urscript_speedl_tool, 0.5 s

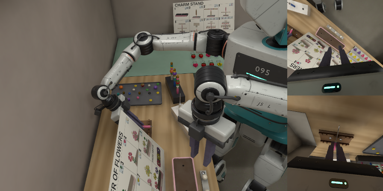R -88 815 719, 55 83 -2, 3 0 100, 11. L 109 566 373, 0 100 0, 70 0 -71, 30. Base. Camera 864, -6 66 75, 100 9 0

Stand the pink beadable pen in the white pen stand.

speedl(in_tool([-0.095, 0.001, -0.004, -0.08, 0.47, 0.34]), a=5) # right
rq_move(255) # right
speedl(in_tool([0.000, 0.000, 0.000, 0.00, 0.00, 0.00]), a=5) # left
rq_move(195) # left
set_base([0.000, 0.000, 0.000])
